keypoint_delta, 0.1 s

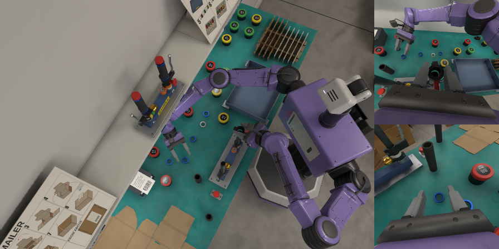R -172 1490 374, 38 64 -66, -86 -1 -51, 56. L 103 1262 426, -58 64 50, 66 0 75, 38. Base. Camera 1556, -9 94 34, 99 10 0

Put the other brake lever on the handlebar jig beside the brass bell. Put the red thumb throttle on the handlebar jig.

R500500500 L501513500494500492507500507 B500500500
